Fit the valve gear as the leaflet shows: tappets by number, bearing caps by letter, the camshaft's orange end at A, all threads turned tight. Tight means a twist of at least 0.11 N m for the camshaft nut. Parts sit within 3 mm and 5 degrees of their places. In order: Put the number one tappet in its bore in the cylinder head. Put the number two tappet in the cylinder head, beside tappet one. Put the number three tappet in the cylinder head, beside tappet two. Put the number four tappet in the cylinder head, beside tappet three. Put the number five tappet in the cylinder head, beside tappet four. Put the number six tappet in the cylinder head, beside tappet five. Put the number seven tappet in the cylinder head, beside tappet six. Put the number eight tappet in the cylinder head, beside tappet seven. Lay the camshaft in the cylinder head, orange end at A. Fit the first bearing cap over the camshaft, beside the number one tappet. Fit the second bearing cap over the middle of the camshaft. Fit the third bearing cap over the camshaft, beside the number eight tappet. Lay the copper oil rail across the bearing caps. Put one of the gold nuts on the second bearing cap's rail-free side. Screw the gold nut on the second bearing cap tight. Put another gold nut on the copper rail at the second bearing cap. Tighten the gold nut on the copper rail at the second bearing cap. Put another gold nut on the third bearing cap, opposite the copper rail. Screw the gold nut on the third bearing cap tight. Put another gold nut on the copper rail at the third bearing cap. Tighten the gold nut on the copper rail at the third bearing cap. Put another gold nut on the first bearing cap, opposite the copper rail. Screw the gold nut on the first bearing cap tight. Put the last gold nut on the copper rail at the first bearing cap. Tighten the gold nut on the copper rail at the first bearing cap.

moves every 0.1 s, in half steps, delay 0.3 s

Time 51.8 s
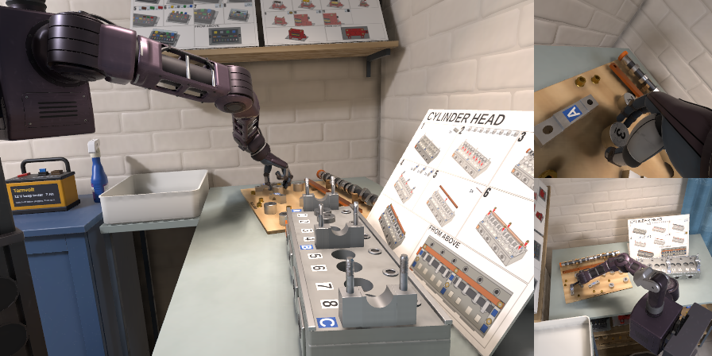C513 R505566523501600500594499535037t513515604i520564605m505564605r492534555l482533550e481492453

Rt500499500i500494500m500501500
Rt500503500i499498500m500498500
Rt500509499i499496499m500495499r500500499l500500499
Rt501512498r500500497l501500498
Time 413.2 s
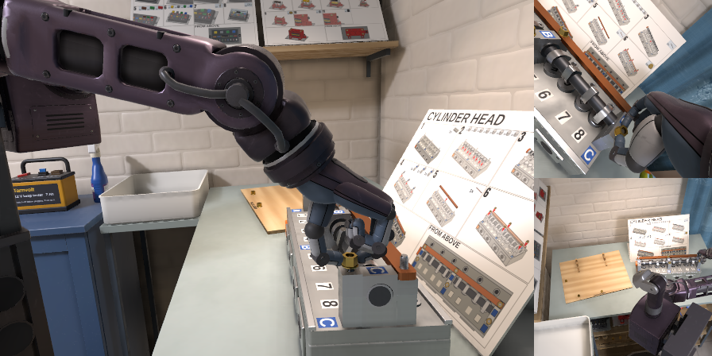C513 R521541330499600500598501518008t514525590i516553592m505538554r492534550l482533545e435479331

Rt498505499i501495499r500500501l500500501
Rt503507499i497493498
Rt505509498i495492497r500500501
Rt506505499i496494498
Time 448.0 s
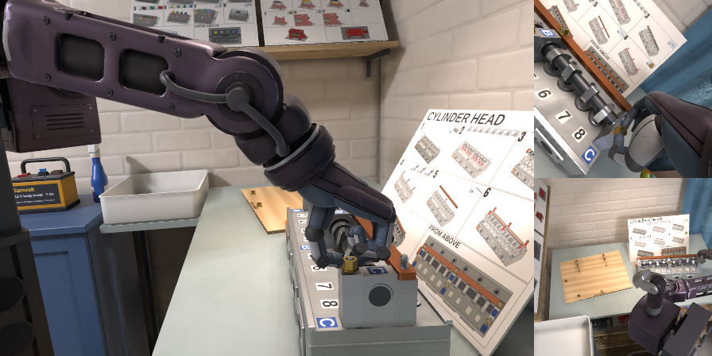C513 R521542330499600500598501518006t516526590i515552592m505538558r492533553l482533548e435479331

Rt492503500i507496500
Rt497504500i503495500
Rt502507499i498493499
Rt505508498i495492497
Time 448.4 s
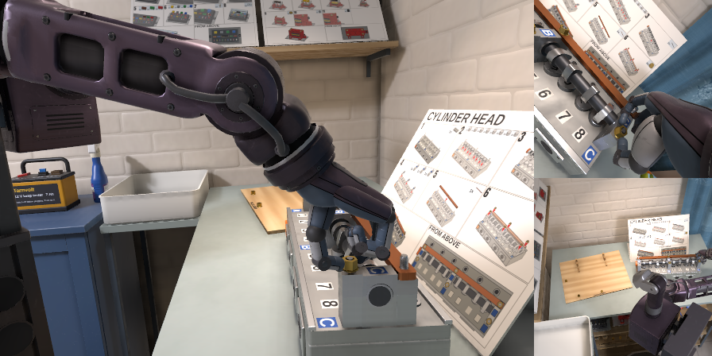C513 R521542330499600500598501518007t508525590i522552592m505538558r492533553l482533548e435479331

Rt506506498
hold
hold
Rt506505498i497494497
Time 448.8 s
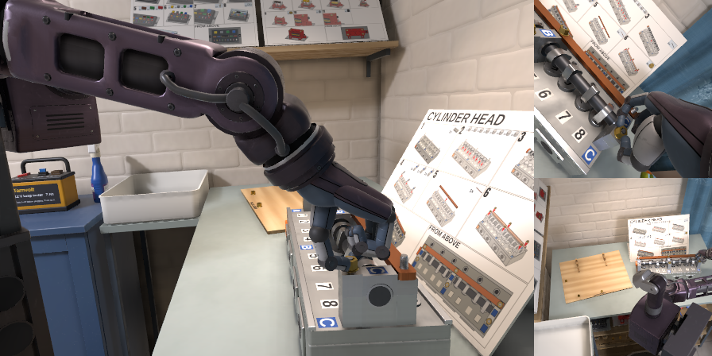C513 R521542330499600500598501518000t507530590i522547592m505538558r492533553l482533548e435479331

hold
Rt506505497i496494496
Rt506505497
Rt506506496i497494496
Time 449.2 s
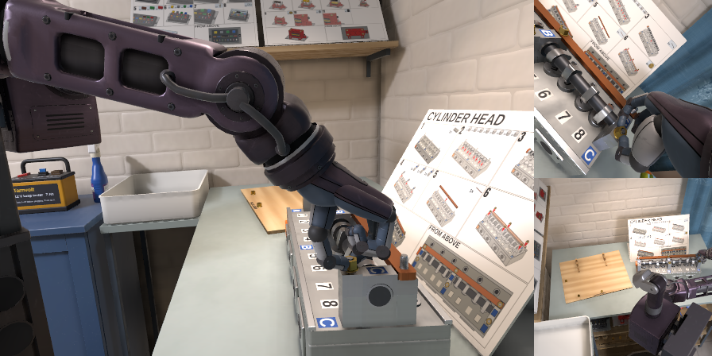C513 R521542330499600500598501518002t509529591i520548593m505538558r492533553l482533548e435479331

Ri499494497
Rt502499500i499500500
Rt501497500i500503500
Rt501496500i500505500
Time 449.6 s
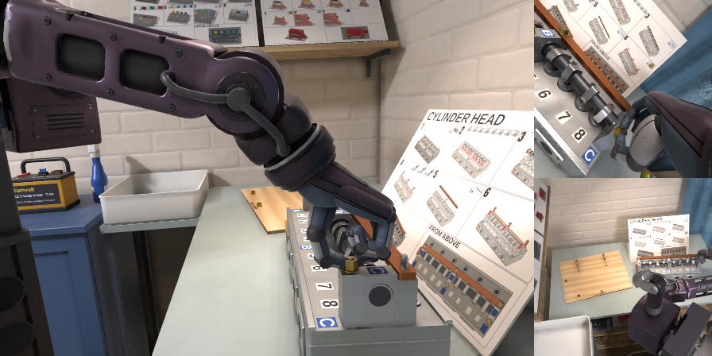C513 R521542330499600500598501518003t515528590i515549592m505538558r492533553l482533548e435479331

Rt498497499i501504499
Rt494499500i505501500
Rt490501500i508498500
Rt490502501i508496500
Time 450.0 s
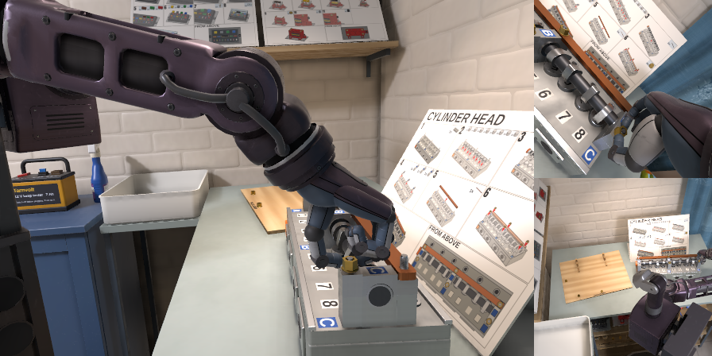C513 R521542330499600500598501518008t516525590i515553592m505538558r492533553l482533548e435479331

Rt495503500i505495499
Rt501506499i500494498
Rt505508498i496492497
Rt505508498i495492498
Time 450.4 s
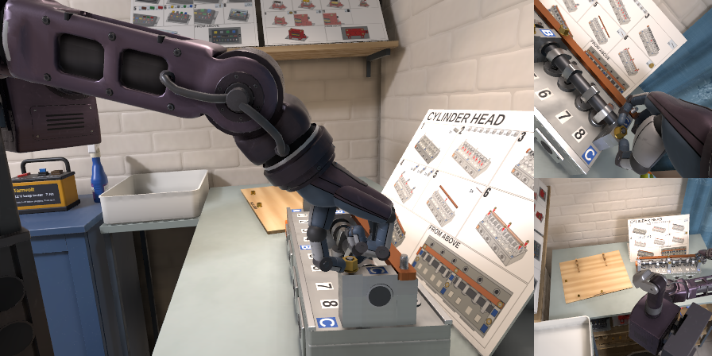C513 R521542330499600500598501518006t506526590i524551592m505538558r492533553l482533548e435479331

Rt505505499i496495498
hold
Rt506505498i496495497
Rt506505497
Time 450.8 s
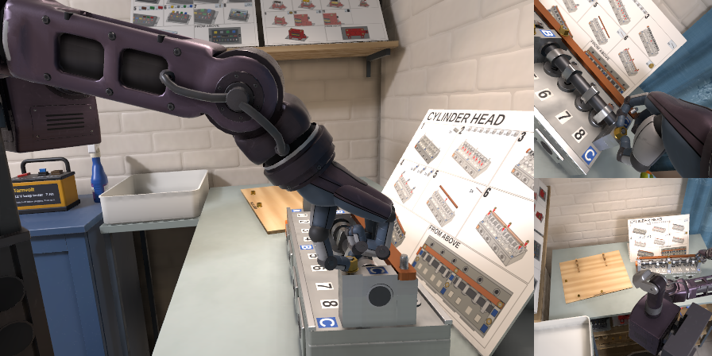C513 R521542330499600500598501518000t507530590i522547592m505538558r492533553l482533548e435479331

Rt506505497i496495497
Rt506505497
Rt506506497
Ri499494497
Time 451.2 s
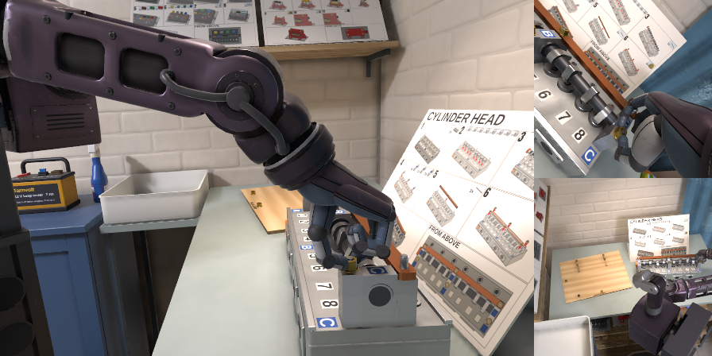C513 R521542330499600500598501518002t510528591i520548592m505538558r492533553l482533548e435479331

hold
Rt501498499i498502499
Rt501496499i499505499
Rt500496500
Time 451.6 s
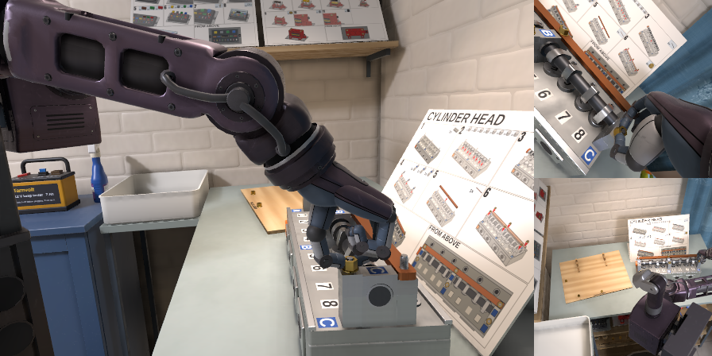C513 R521542330499600500598501518003t515528591i516549592m505538558r492533553l482533548e435479331

Rt496498500i503502500
Rt492500500i507499500
Rt490502500i510497500
Rt493503500i507496500
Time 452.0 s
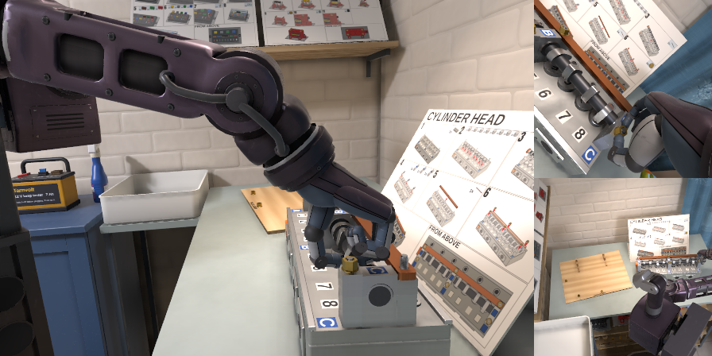C513 R521542330499600500598501518009t516524590i515554591m505538558r492533553l482533548e435479331

Rt498505500i502495500
Rt503507499i497493498
Rt505508498i495492497
Rt506505499
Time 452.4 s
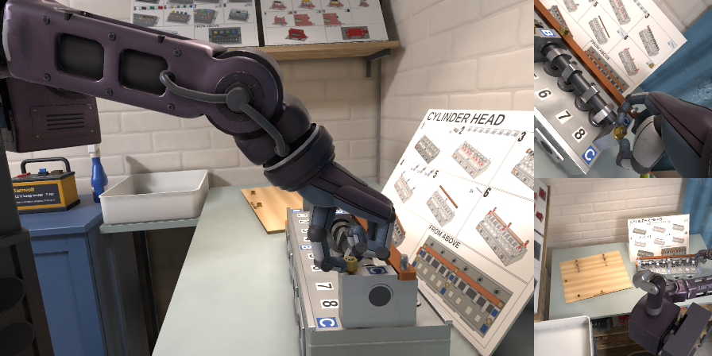C513 R521542330499600500598501518005t506526590i525550592m505538558r492533553l482533548e435479331

Ri496495498
Rt506504498
Ri496495497
Rt506505497i496495497
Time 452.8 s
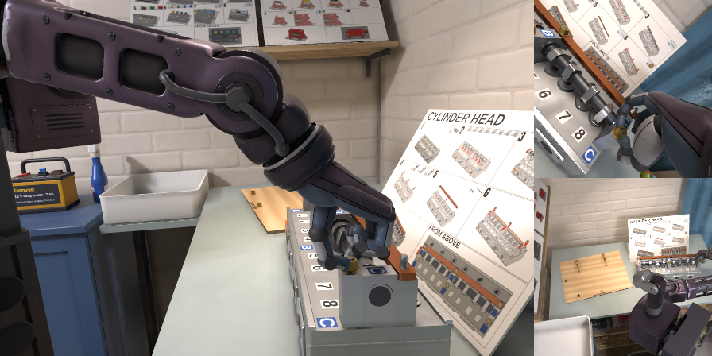C513 R521542330499600500598501518000t507530590i523547592m505538558r492533553l482533548e435479331

Rt506505497
Rt506506497i497494497
Rt505506497
hold
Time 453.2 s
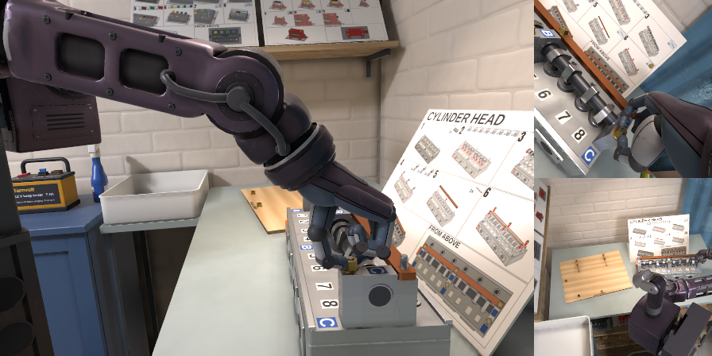C513 R521542330499600500598501518003t511528591i519549593m505538558r492533553l482533548e435479331

Rt501499499i499501499
Rt501497499i499504499
Rt500496499i499505499
Rt498498500i502503500
